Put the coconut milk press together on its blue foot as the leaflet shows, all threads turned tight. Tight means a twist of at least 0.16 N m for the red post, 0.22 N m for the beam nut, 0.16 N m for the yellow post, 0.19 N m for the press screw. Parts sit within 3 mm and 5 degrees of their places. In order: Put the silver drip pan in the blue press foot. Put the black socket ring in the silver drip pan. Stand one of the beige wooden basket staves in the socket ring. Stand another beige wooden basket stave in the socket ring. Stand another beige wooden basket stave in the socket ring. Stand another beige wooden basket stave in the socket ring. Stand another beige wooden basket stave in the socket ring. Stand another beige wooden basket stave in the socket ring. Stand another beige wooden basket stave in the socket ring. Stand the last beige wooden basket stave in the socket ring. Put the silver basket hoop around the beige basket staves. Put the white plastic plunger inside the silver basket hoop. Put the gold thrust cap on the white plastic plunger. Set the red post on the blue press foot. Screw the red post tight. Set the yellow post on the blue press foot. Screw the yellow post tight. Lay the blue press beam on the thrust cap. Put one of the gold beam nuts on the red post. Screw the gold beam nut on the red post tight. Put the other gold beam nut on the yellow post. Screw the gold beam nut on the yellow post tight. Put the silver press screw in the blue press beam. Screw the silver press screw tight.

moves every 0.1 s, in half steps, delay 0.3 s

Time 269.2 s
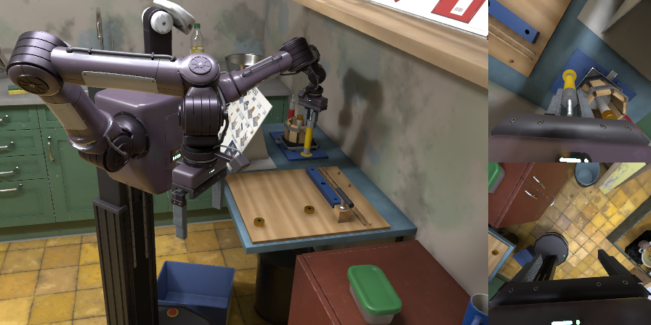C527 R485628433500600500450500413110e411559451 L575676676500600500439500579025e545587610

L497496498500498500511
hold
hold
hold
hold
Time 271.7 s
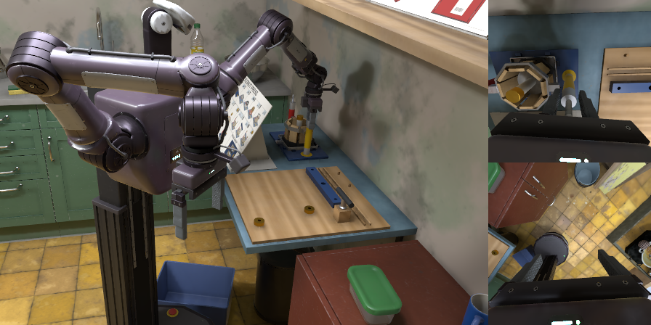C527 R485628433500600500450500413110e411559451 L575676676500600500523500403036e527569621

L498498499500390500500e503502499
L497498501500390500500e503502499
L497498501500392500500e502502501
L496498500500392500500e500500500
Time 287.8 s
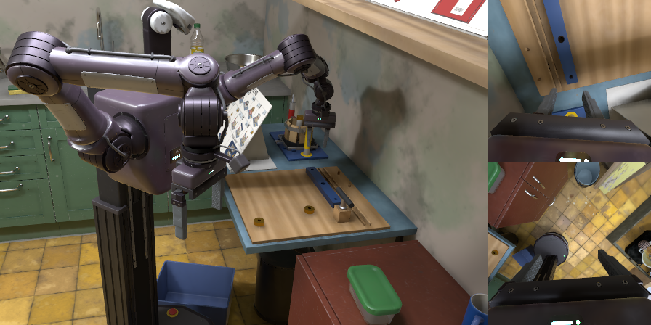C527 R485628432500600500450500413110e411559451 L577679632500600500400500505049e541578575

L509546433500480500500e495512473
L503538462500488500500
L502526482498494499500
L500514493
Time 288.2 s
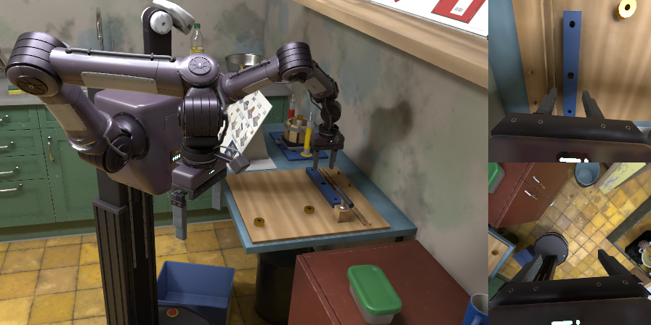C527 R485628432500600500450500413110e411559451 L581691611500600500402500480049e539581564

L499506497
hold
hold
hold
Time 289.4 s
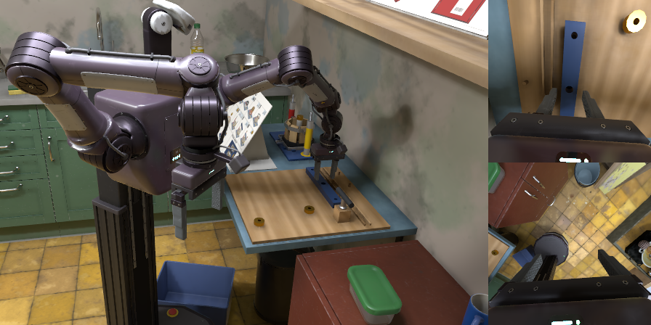C527 R485628432500600500450500413110e411559451 L582697607500600500403500476049e539583562

hold
L499518502
L499540502
L499546502
L499538502
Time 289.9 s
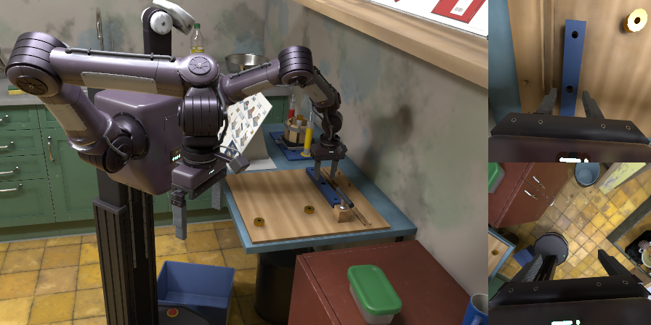C527 R485628432500600500450500413110e411559451 L582698607500600500403500476049e539584562

L497522501
hold
hold
hold
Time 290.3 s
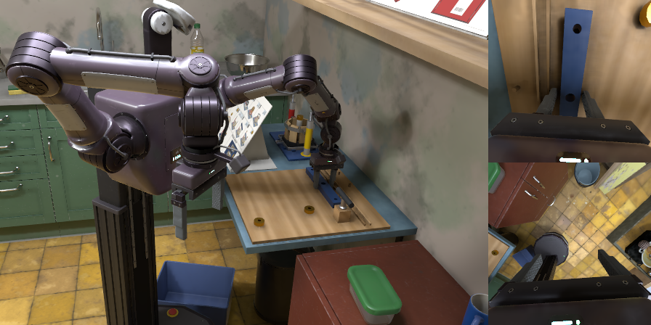C527 R485628432500600500450500413110e411559451 L582707607500600500403500476049e543589563

L499498502500500500475
hold
hold
hold
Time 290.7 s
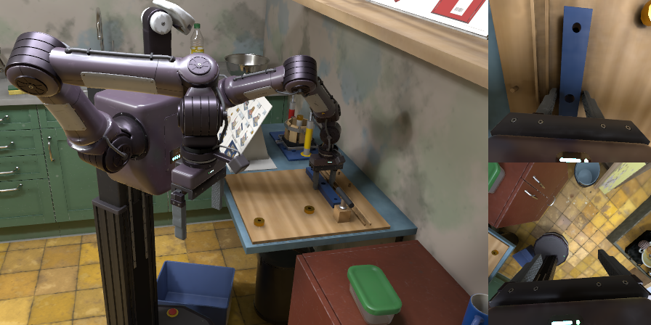C527 R485628432500600500450500413110e411559451 L582707607500600500403500476049e543590563

hold
hold
L498494499
L497474501
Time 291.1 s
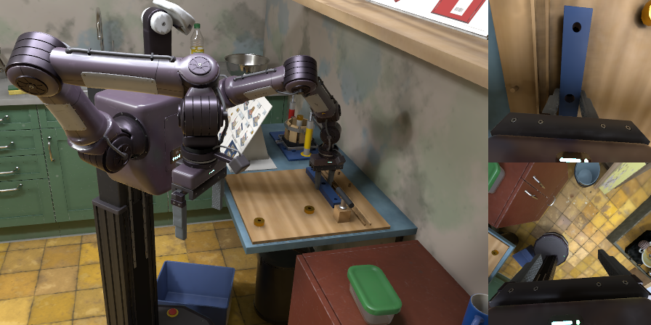C527 R485628432500600500450500413110e411559451 L582707608500600500403500476036e543590563

L496450507
L487438527e485462509
L477434552
L466434576
L460436593
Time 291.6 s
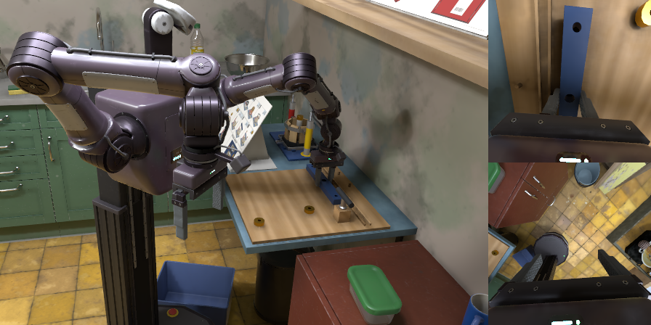C527 R486628432500600500450500413110e411559451 L582702608500600500403500476036e542587563

L457440601
L456442603e502478556
L459444606e502480565
L462446609e501486569
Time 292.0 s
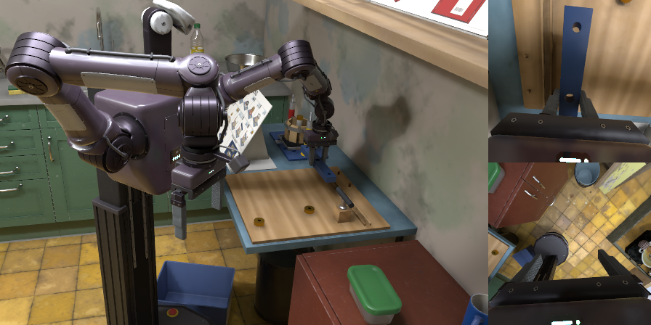C527 R485628432500600500450500413110e411559451 L575689624500600500403500477036e540580569

L469448608e500490575
L478446609e495490582
L483446610e489492588
L484446611e482494593
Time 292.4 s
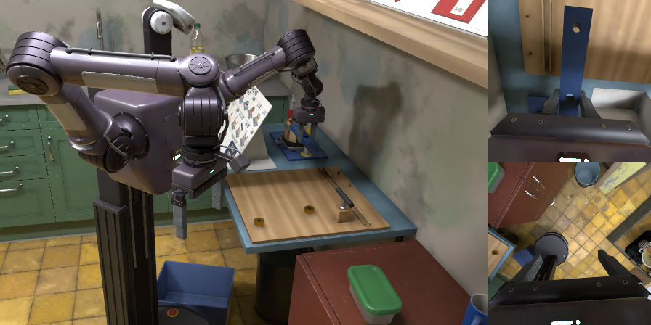C527 R485628433500600500450500413110e411559451 L567677648500600499403500477036e541576584

L486444612e472496596
L486446607e464498598
L487454599e459504595
L489462588e457510586
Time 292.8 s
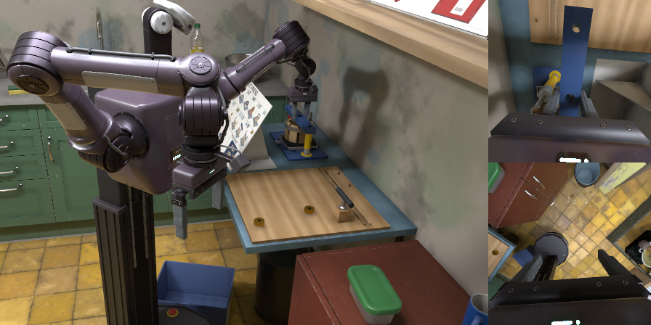C527 R485628433500600500450500413110e411559451 L563666673500600499403500477036e538574604

L493480560
L497496531
L499500513
L498498506
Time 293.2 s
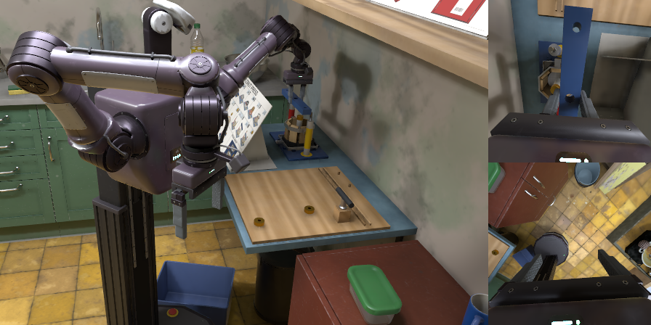C527 R485628433500600500450500413110e411559451 L560657696500600499403500476036e529575626

hold
hold
hold
hold
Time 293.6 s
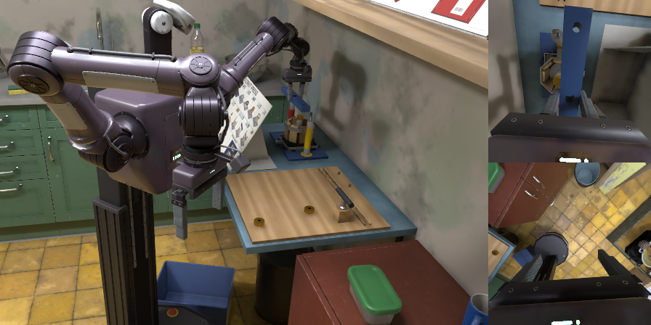C527 R486628432500600500450500413110e411559451 L561657701500600500403500476036e527577631

hold
hold
hold
hold
hold
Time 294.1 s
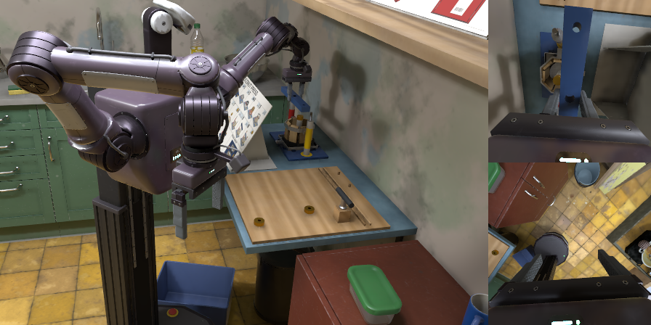C527 R485628433500600500450500413110e411559451 L561657701500600500403500476036e527577631

L495492497
L494492494
hold
L497494498
hold
L498496499
L510496504
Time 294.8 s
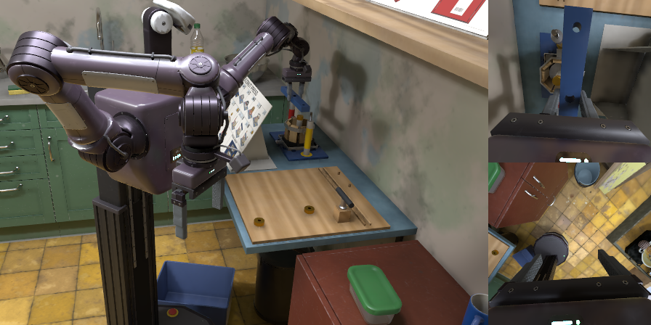C527 R485628433500600500450500413110e411559451 L560657700500600500403500476036e527577630

L520496506
L525496506
L521496504
L517496503
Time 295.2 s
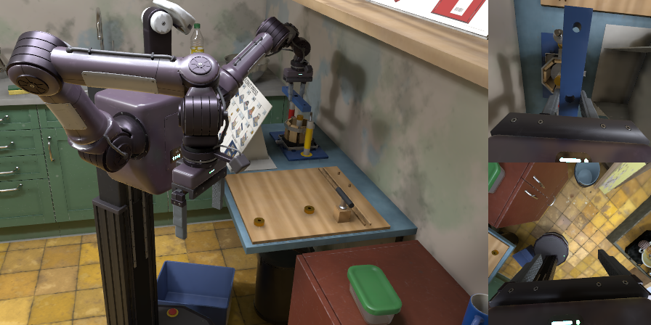C527 R485628433500600500450500413110e411559451 L562657701500600500403500476036e527577631

L512496503
L509496501
L503500499
L498504499
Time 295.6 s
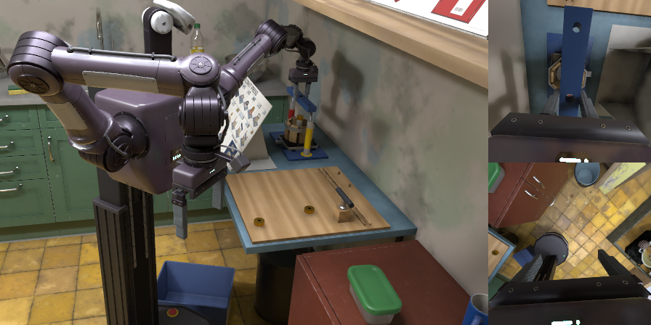C527 R485628433500600500450500413110e411559451 L567658702500600500403500476036e526580635

L497508498
L497512498
L497516498
L497524498
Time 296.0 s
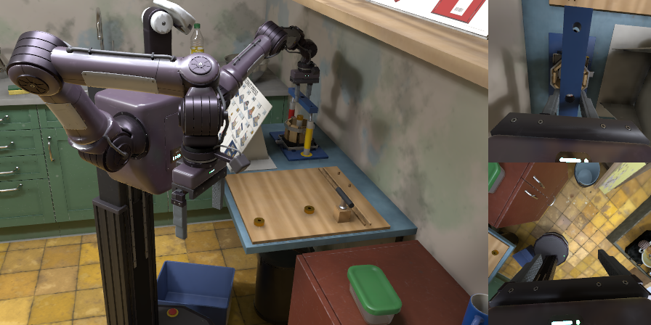C527 R485628433500600500450500413110e411559451 L569659703500600500403500476036e526581636

L497528498
L497524498
L497518498
L497506498
